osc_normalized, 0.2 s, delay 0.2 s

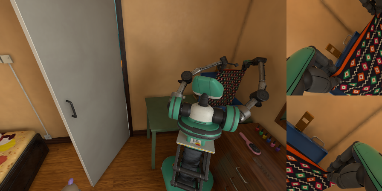R 698 -338 493, 36 3 -93, 87 36 34, 0, tips 15 39 125, 22 51 126, 4 49 126, -12 47 122, -28 49 109. L 595 -136 497, 36 4 -93, -92 19 -35, 0, tips 14 -42 124, 24 -48 125, 4 -50 126, -13 -47 122, -28 -49 109. Base. Camera -917 87 1080, 78 32 -54, 36 -93 -3

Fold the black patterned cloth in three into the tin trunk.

[0.131, 0.065, -0.130, -0.003, -0.032, -0.100, 1.00, 0.000, 0.000, 0.000, 0.000, 0.000, 0.000, 0.000, 0.000, 0.000, 0.000, 0.000, 0.000, 0.000, 0.000, 0.000, 0.132, 0.070, -0.130, 0.005, -0.024, 0.014, 1.00, 0.000, 0.000, 0.000, 0.000, 0.000, 0.000, 0.000, 0.000, 0.000, 0.000, 0.000, 0.000, 0.000, 0.000, 0.000, 0.000, 0.000, 0.000]
